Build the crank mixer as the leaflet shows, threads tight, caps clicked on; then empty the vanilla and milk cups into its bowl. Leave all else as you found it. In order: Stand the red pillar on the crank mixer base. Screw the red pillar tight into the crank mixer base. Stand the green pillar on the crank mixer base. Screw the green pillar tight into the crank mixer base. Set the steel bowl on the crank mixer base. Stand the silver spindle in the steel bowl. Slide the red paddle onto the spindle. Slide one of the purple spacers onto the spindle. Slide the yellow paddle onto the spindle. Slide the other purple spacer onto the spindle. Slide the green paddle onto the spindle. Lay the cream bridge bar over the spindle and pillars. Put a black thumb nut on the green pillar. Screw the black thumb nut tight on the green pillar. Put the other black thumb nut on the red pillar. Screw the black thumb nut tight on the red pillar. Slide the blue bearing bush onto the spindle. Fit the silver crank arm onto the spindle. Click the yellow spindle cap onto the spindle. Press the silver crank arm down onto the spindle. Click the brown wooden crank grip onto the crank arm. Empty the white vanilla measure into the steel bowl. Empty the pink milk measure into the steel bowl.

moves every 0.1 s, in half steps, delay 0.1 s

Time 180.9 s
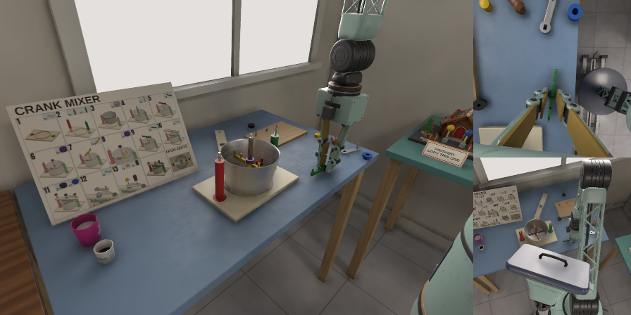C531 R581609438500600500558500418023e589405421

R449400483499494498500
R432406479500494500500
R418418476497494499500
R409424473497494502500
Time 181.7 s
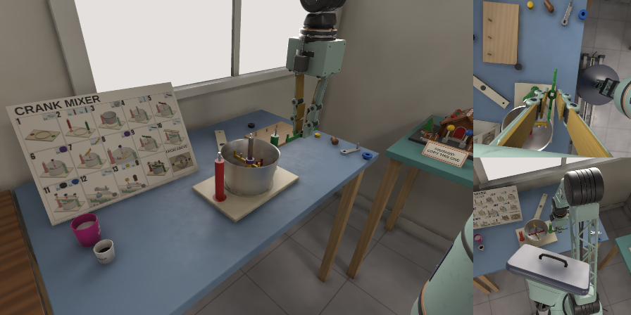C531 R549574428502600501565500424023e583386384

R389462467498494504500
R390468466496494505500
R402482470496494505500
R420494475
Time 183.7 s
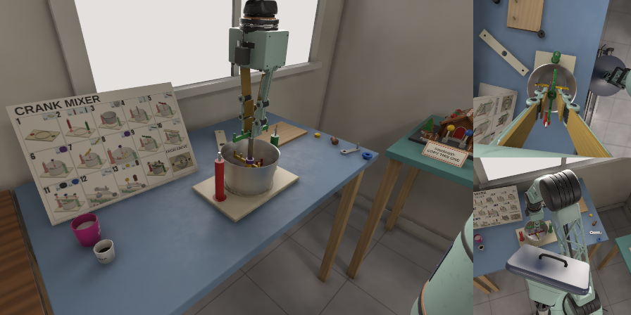C531 R516573418500600500570500428023e568390378

R500510500
R500510500
R500510500
R500510500
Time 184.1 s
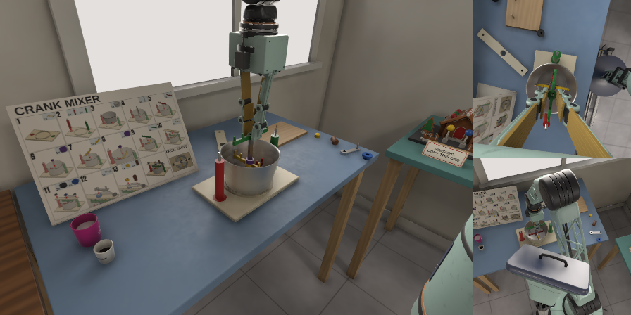C531 R516575418500600500570500428023e567391379

R500508500
hold
hold
hold
R500526500
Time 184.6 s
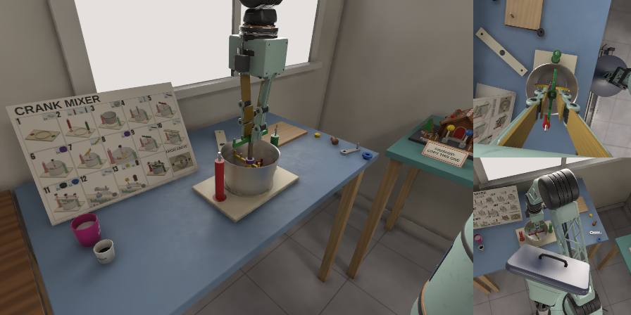C531 R516576418500600500570500428023e566392380

R500552500
R498566501
R502560499
R502544499
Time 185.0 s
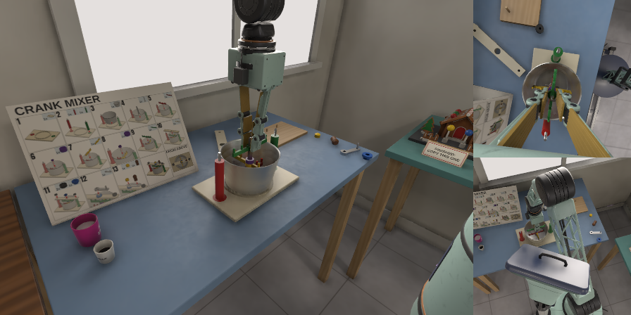C531 R516587418500600500570500428023e559399385

R502526499
R500508500500500500500
hold
hold
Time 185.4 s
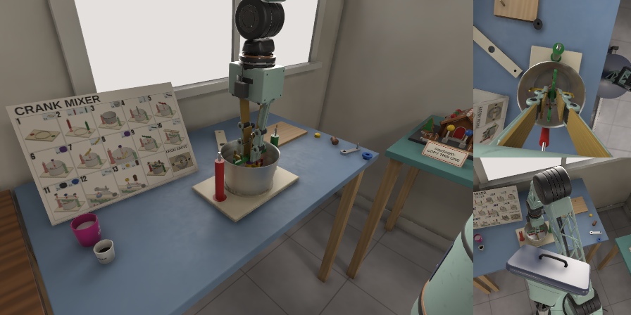C531 R516592418500600500570500428023e557401387

hold
R500500500500500500511
hold
hold
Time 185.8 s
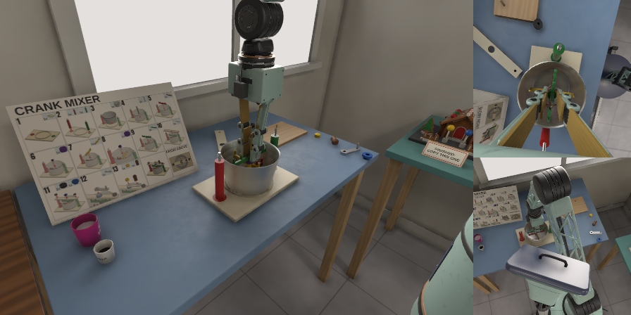C531 R516592418500600500570500428023e556401387

hold
hold
hold
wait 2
R500478500
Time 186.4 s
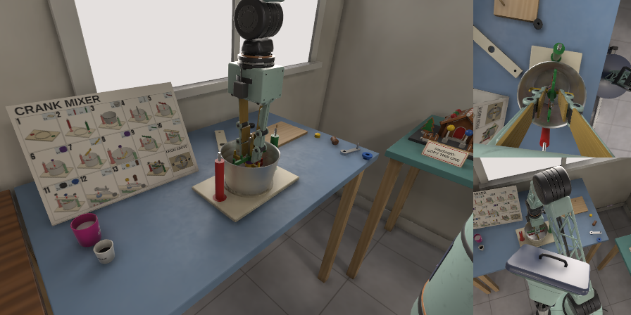C531 R516592418500600500570500428035e556401387

R500450500
R502422499
R500412500
R500420500
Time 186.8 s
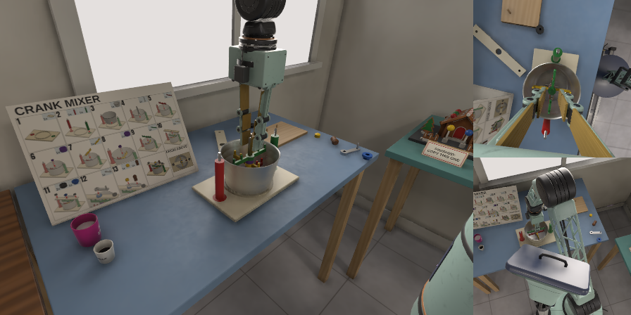C531 R516577418500600500570500428035e565392380

R497438507
R488462529499494498500
R480480553499486498537
R471500580499474498500
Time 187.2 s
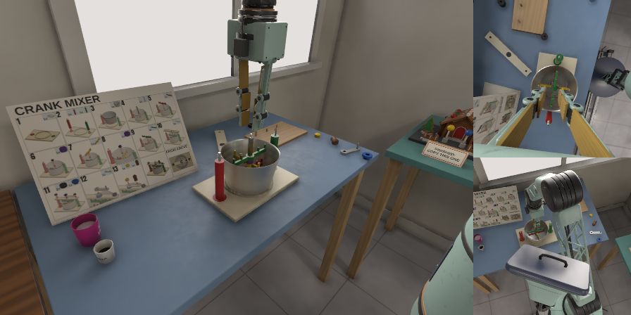C531 R514567424500600500573500432035e570389379

R464514599500464500500
R459524607500458500500
R460532609503456501500
R462542608504456502500
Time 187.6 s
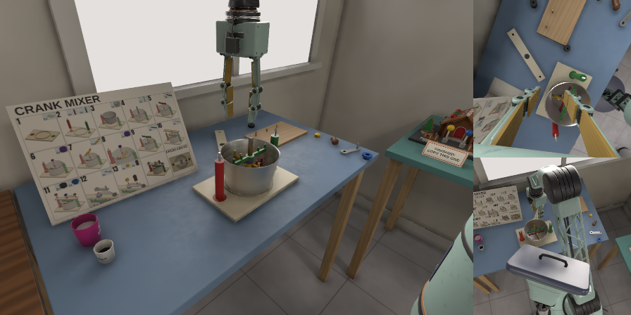C531 R507571443501600498588498453072e565396389

R463546602504456502500
R462552600504456502500
R463562595504456502500
R469572589505456504500
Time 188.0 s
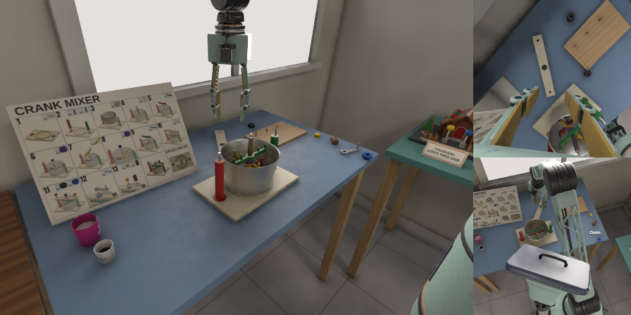C531 R498582467502600497599498488072e555415409

R473578577505458504500
R479578556505466504500
R486572537507476503500
R493554519507488503500
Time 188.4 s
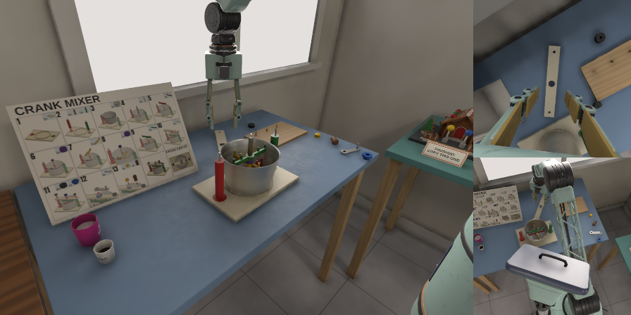C531 R494597479501600497599499511072e550427418

R497538507
R500524500504498502500
R500514500
R500506500
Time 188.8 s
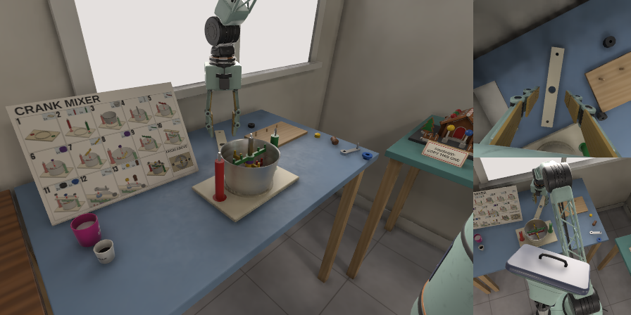C531 R493604480500600500599500516072e547433422

hold
hold
hold
R500520500
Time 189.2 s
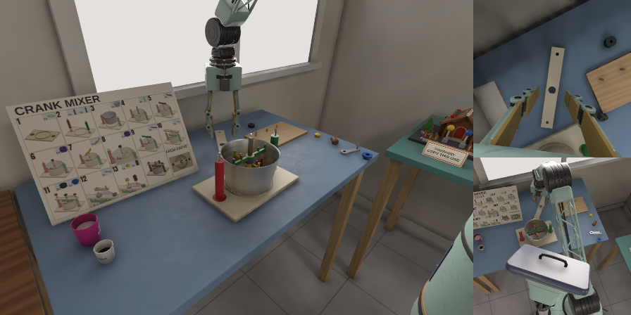C531 R493604480500600500599500516072e547433422

R500540500
R498552501
R500544500
R500530500
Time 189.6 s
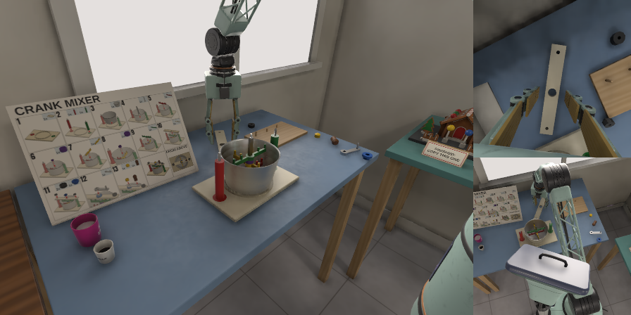C531 R493613480500600500599500516072e545438425

R500516500
R502506499
hold
R500500500
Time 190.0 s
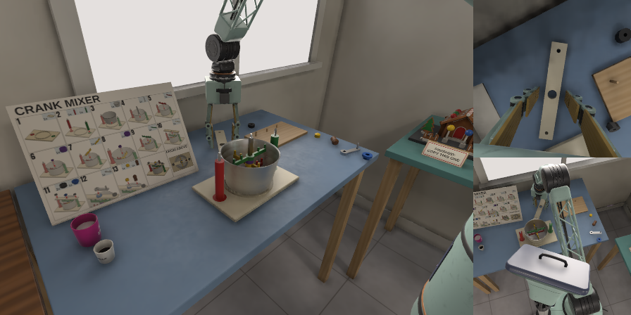C531 R494616480500600500599500516072e544440425

R498500501500502500460
R500500500500502500460
R500502500500500500460
R500500500500498500469
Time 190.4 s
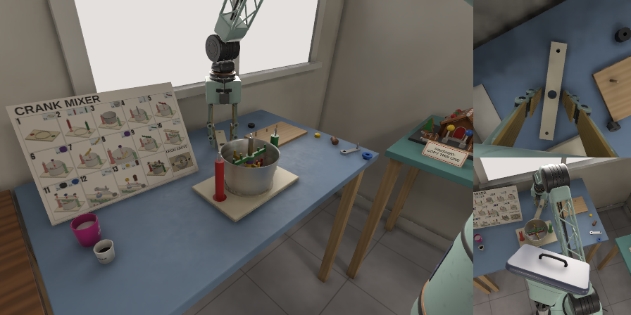C531 R493616480500600500599500515045e544440425

hold
R500500500500500500500
hold
hold
R500476500
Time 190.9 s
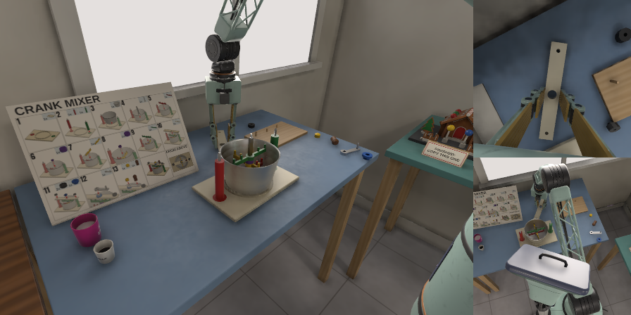C531 R493616480500600500599500515040e544440425

R502448499500502500500
R503412493500508500500
R504392488500514500500
R511386469499526498500
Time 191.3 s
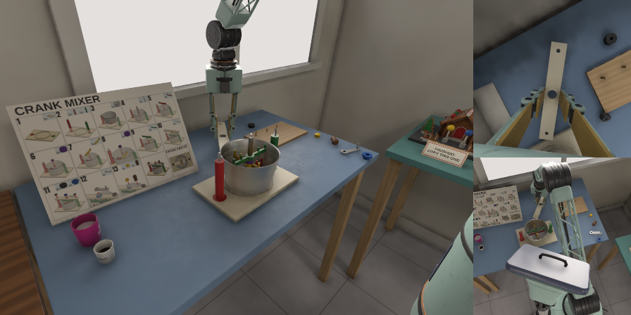C531 R494600479500600501600500510040e549429419

R518392450499536498500
R525406432499542498500
R530414417497542499500
R532428408496542498500
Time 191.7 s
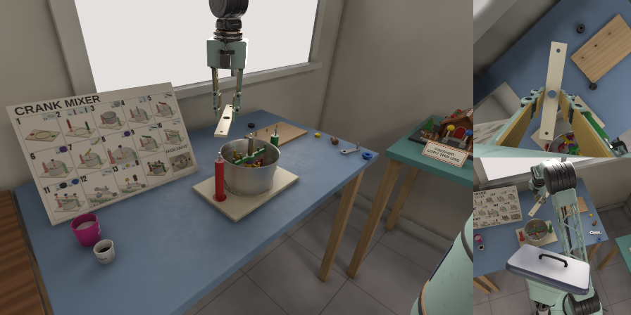C531 R499579466499600502598502480040e558410405

R536440401496542498500
R537452395496542498500
R539458390494542499500
R540468389493542497500
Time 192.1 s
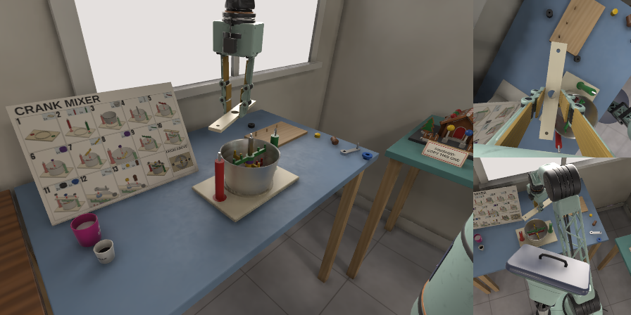C531 R506568444499600502587502451040e566396389

R540478391493540497500
R536490401495534496500
R530500414496526498500
R522514441496516498500
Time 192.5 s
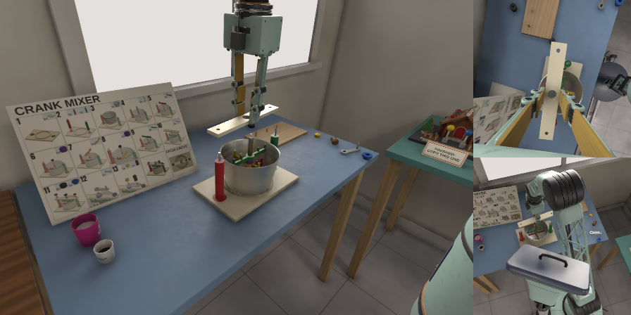C531 R514566423499600502572502430040e571388376

R513520465
R505518485
R501512494
R500506500
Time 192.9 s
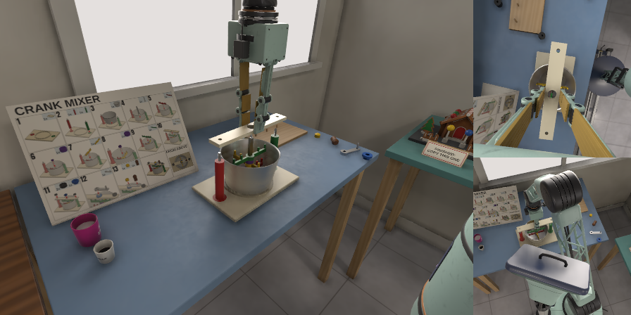C531 R516569418500600500570500428040e570388376

hold
hold
hold
R502502499
R502504499
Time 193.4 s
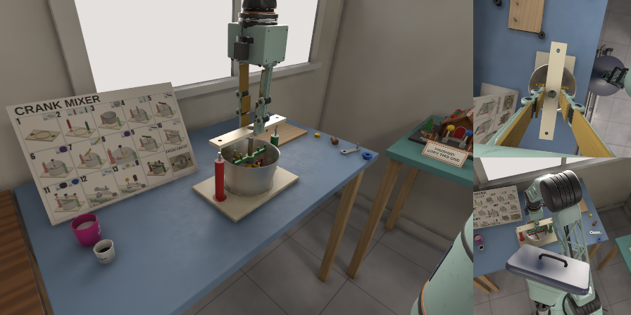C531 R516570418500600500570500428040e570389377

R500506500
R499508498
R499510498
R500510500
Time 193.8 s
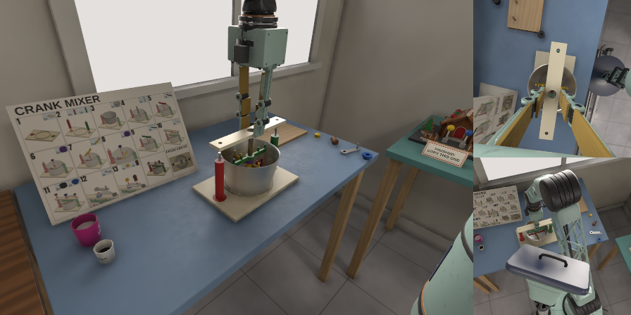C531 R516572418500600500570500428040e568390377

R500508500
R500508500
R500508500
R500510500
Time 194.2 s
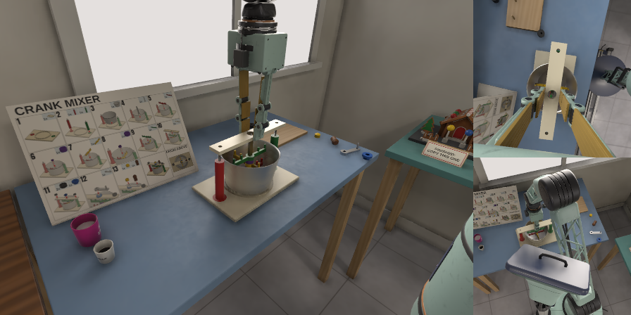C531 R516574418500600500570500428040e567391378

R500510500
R500508500
R500508500
R500510500
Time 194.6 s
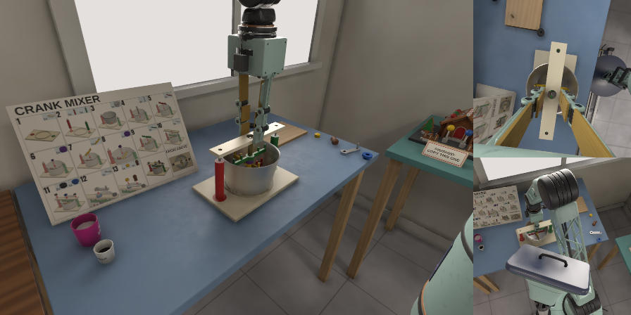C531 R516576418500600500570500428040e566392379

R500510500500500500500
R500508500
R500508500
R500510500
